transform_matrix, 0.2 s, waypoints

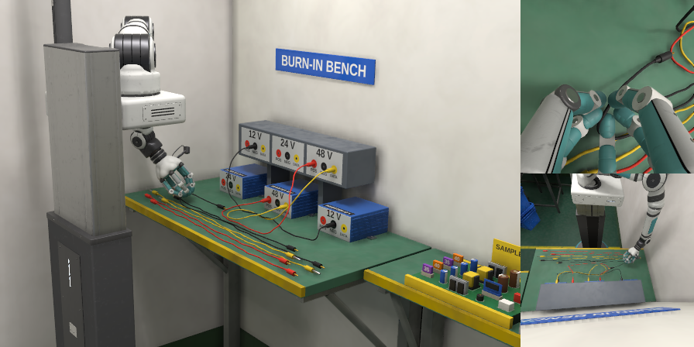R 432 314 40, 44 -46 -77, -85 -48 -20, 13, tips 0 -15 146, 14 -4 146, 9 12 146, -8 11 145, -13 -4 145. Base. Camera -895 -1759 752, 60 76 -25, 78 -62 1
matrix: 0.279 -0.851 0.444 0.432 -0.742 -0.485 -0.463 0.314 0.609 -0.200 -0.767 0.040; gripper: 0.013; thumb: 0.000 -0.015 0.146; index: 0.014 -0.004 0.146; middle: 0.009 0.012 0.146; ring: -0.008 0.011 0.145; little: -0.013 -0.004 0.145
base: 0.000 0.000 0.000

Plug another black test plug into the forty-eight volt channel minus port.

matrix: 0.279 -0.852 0.443 0.432 -0.743 -0.484 -0.462 0.314 0.608 -0.200 -0.768 0.043; gripper: 0.025; thumb: 0.000 -0.021 0.147; index: 0.020 -0.007 0.147; middle: 0.011 0.016 0.146; ring: -0.015 0.016 0.145; little: -0.021 -0.004 0.144
